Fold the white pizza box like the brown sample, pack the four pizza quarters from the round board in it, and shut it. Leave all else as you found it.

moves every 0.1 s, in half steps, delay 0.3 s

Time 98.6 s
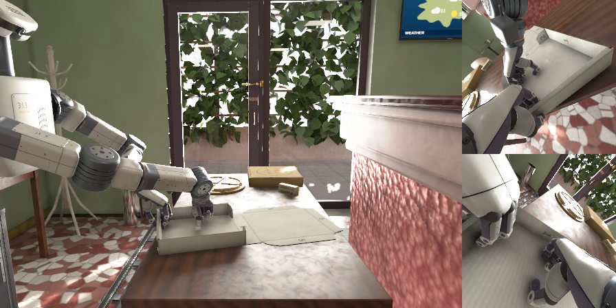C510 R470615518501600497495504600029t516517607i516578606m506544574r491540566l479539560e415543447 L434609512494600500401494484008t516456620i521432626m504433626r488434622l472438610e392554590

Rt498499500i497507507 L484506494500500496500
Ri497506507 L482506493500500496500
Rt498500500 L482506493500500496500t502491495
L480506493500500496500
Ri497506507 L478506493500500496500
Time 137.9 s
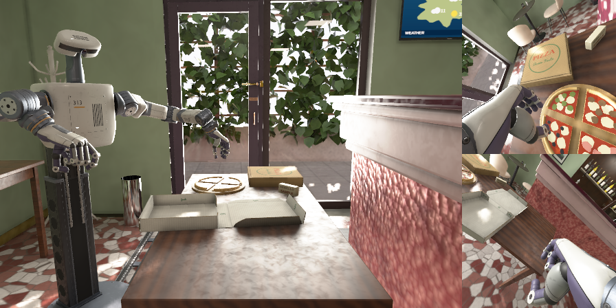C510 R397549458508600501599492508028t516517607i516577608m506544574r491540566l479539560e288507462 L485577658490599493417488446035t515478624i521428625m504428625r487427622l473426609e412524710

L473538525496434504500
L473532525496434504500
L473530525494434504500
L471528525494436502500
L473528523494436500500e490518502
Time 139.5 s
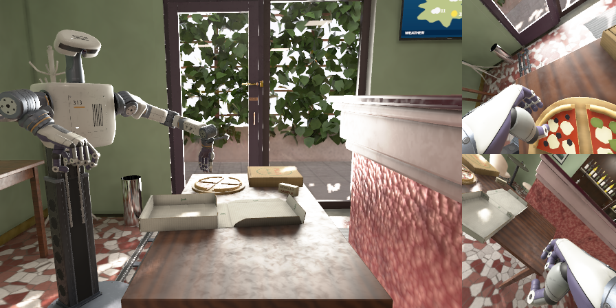C510 R397548458508600501599492508028t516517607i516577608m506544574r491540566l479539560e288507462 L471598671507597476524476406035t515478624i521428625m504428625r487427622l472426609e411530709

L498548506e512496494
L498534506
L494520512
L489512520496500498500
L487506526492500498500
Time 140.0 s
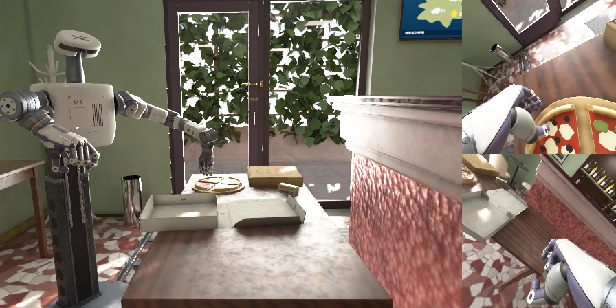C510 R397549458508600501599492508028t516517607i516577608m506544574r491540566l479539560e288507462 L470604672506597477525477406035t515478624i521428625m504428625r487427622l473426609e412530709

L485504530492500498500
L485502532492500498500
L487502530490500498500
L491502518482494493500
L494502504474490491500
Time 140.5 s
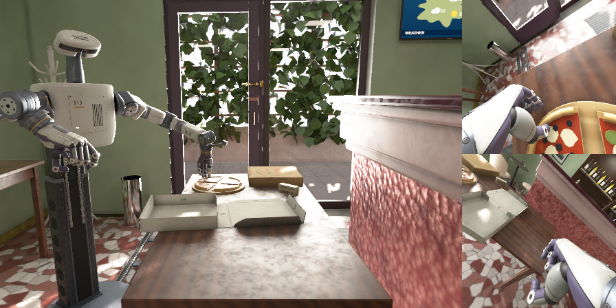C510 R397548458508600501599492508028t516517607i516577608m506544574r491540566l479539560e288507462 L468607677507596473524473407036t515479625i521428625m504428625r487427622l473426609e406533711

L496502498468486489500e444530504
L498500496468486487500
L498500496468484487500
L498500496468484487500
L498500496468486489500
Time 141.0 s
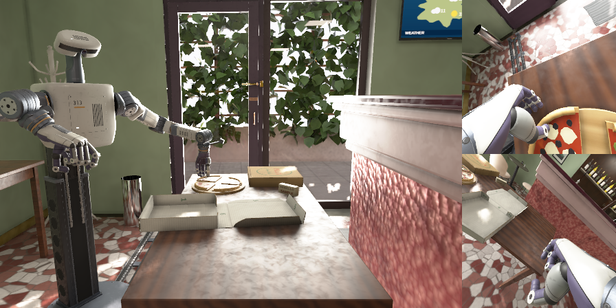C510 R397548458508600501599492508028t516517607i516577608m506544574r491540566l479539560e288507462 L466607680514590458527456415035t515479625i521428625m504428625r487427622l473426609e393539713

L498502496470486489500
L498502496480490493500
hold
L500502498498500500500
Lm500498500
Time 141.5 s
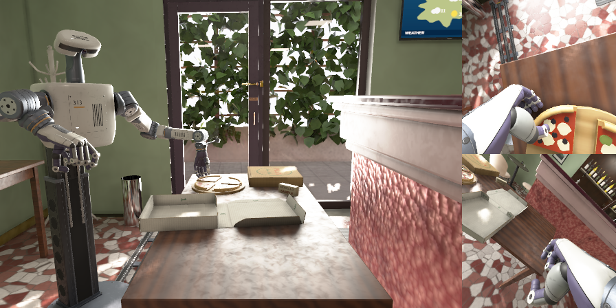C510 R397548458508600501599492508028t516517607i516577608m506544574r491540566l479539560e288507462 L466607678529574439531432433035t515479625i521428625m504429625r487427622l473426609e380547711

hold
L500504498t500494500i500505500m500504500r500505500l500505500
L500508498
L502510496t500495500i500506500m500504501r500506500l500505500
L502508496500498500500t500495500i500506500m500504501r500506500l500505500
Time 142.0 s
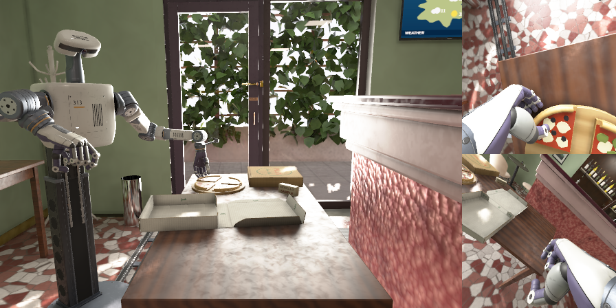C510 R397549458508600501599492508028t516517607i516577608m506544574r491540566l479539560e288507462 L466607678531571437532429437034t515478625i521428625m504429625r487428622l472426609e379548711

L502508494t500495500i500506500m500503501r500506500l500505500
L500510494i500506500m500504501r500506500l500506500
Lt500495500i500506500m500504500r500506500l500506500
L500506496t499500500i500506500m500499501r500506500l500506500
Lt500498499i500503499m500499500r500507500l500507500
